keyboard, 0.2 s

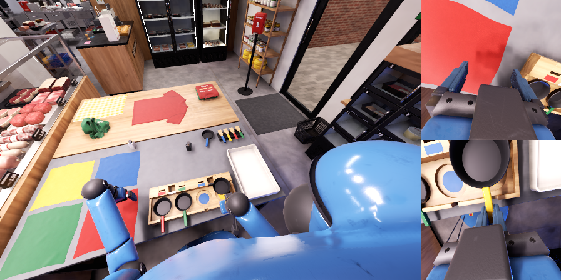R 80 726 192, -6 97 24, 97 0 23, 13. L -432 733 210, -4 100 8, 93 1 36, 94. Base. Camera 820, 0 77 64, 100 0 0

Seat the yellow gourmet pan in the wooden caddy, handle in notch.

R> x13 B -3 -10 -0.1
